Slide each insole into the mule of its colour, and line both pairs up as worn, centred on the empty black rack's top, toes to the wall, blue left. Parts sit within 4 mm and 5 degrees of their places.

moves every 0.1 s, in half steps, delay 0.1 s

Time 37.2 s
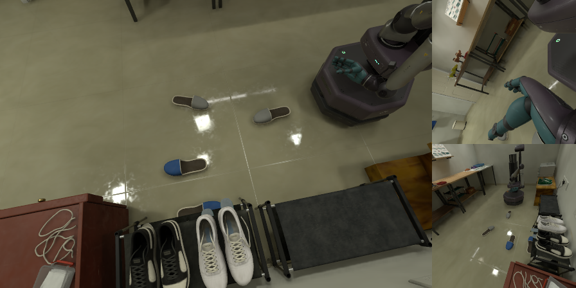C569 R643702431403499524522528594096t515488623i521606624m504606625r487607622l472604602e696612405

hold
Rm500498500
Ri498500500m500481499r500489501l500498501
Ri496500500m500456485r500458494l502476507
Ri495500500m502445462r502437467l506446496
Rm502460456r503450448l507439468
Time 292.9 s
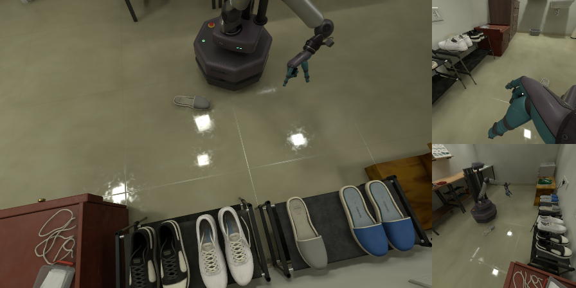C569 R591706411510582443402500482069t515490624i515604624m506544574r490540566l479539559e547630494

B494461499
B494453498
B493447498
B493441498
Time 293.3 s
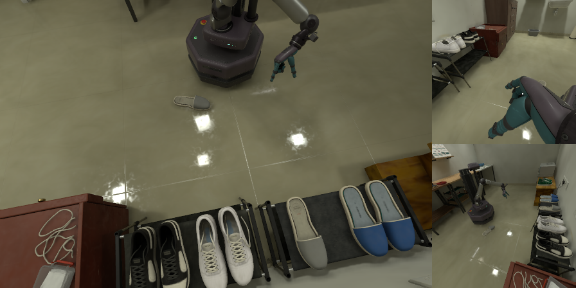C569 R574705419510582443401500483069t515490624i515604624m506544574r490540566l479539559e533630502

B492436499
B492433498
B491431498
B491430498
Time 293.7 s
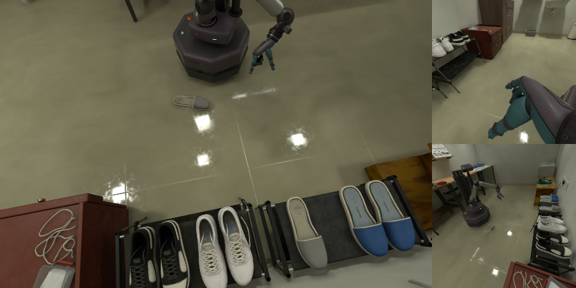C569 R549705431510581443401501483069t515490624i515604624m506544574r490540566l479539559e509630514

B491430498
B491431498
B492434498
B493438498
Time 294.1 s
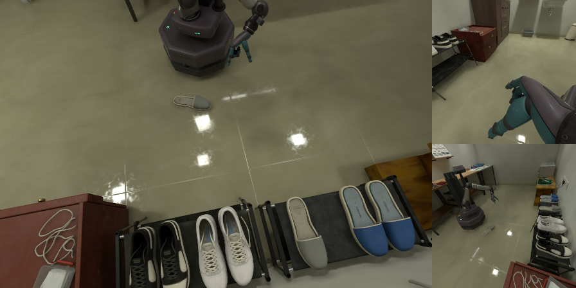C569 R522705445510582443401501484069t515490624i515604624m506544574r490540566l479539559e482630527

B493444498
B493450499
B494457499
B496465499
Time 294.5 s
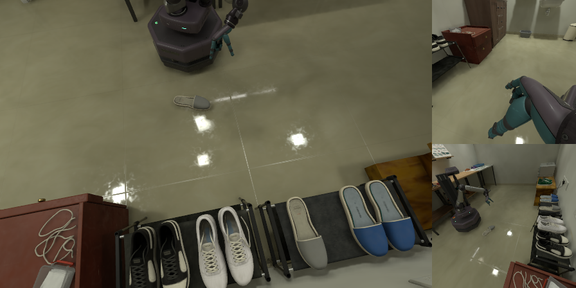C569 R500705455510581443401501484069t515490624i515604624m506544574r490540566l479539559e460630539

B497473499
B498483500
B499492500
hold
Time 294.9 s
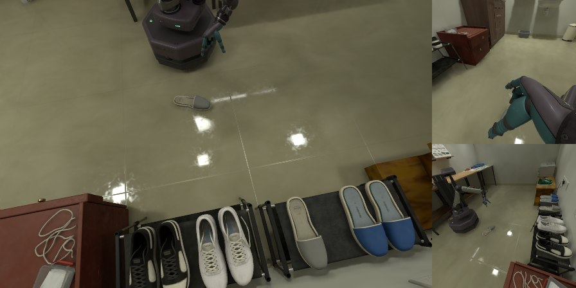C569 R491705460509581443401501484069t515490624i515604624m506544574r490540566l479539559e449630544

hold
hold
hold
R480524500500488500500t500502500i500498500
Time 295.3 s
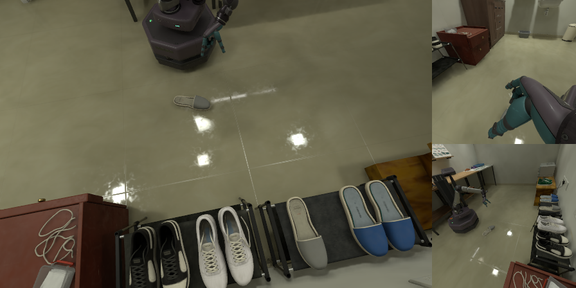C569 R491705460509582443401500484069t515490624i515604624m506544574r490540566l479539559e449630545

R459554501502474500500
R435580502502462500500i500499500
R424588504502458500500
R416594505504458501500
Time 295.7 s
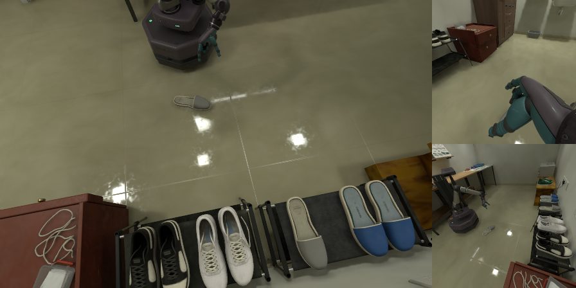C569 R484715460518582445405500470066t515492624i515602625m506544574r490540566l479539559e444628546

R413596506504458501500
R413596506504460503500
R413596506502460502500
R414596504502462502500
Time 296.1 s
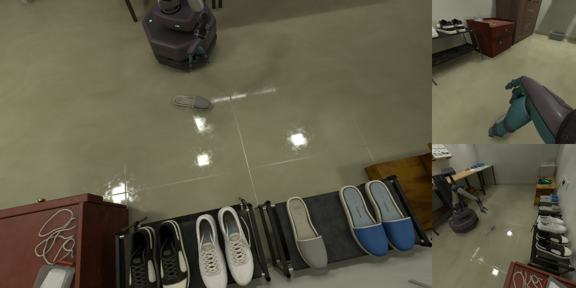C569 R470732461529583453415500447066t515492624i515602625m506544574r490540566l479539559e438626547

R414598504504462503500
R418600505504462503500
R420600505504462503500
R424602504504462503500
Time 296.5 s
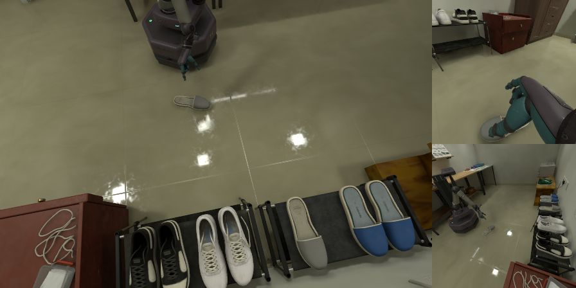C569 R455749461538584462429499430066t515492624i515602625m506544574r490540566l479539559e435629540

R428604503502462500500
R435606502502464500500
R439608501500464500500
R445610500500464502500
